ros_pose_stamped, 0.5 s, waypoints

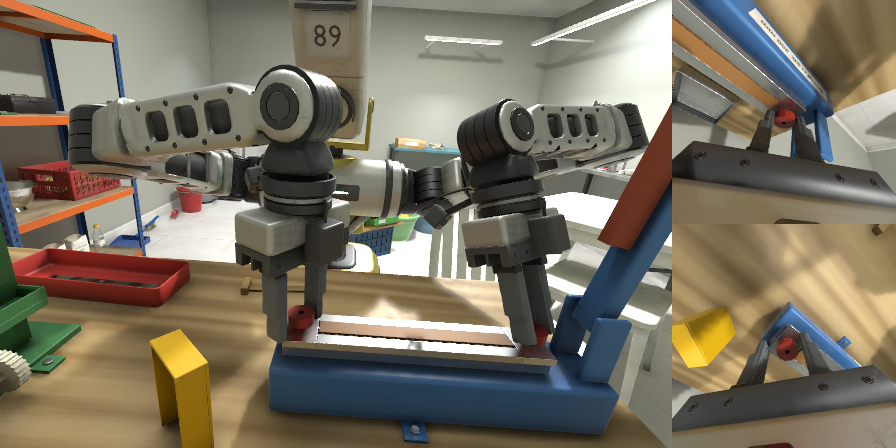R 451 -15 92, 0 1 -100, -81 59 1, 44. L 448 236 99, 36 24 -90, -56 83 -1, 27. Base. Camera 742 23 295, -95 -1 -32, -3 100 7
right_pose: {position: {x: 0.4510, y: -0.0150, z: 0.0919}, orientation: {x: -0.454, y: 0.891, z: 0.005, w: 0.003}}
right_gripper: {position: 0.0439}
left_pose: {position: {x: 0.4479, y: 0.2355, z: 0.0989}, orientation: {x: -0.288, y: 0.932, z: 0.061, w: 0.211}}
left_gripper: {position: 0.0275}
base: {forward: 0.0000, left: 0.0000, turn_left: 0.000}

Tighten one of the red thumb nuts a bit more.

right_pose: {position: {x: 0.4510, y: -0.0162, z: 0.0898}, orientation: {x: -0.451, y: 0.893, z: 0.005, w: 0.000}}
right_gripper: {position: 0.0440}
left_pose: {position: {x: 0.4474, y: 0.2353, z: 0.0998}, orientation: {x: -0.196, y: 0.957, z: 0.043, w: 0.211}}
left_gripper: {position: 0.0000}
base: {forward: -0.0005, left: -0.0001, turn_left: 0.000}
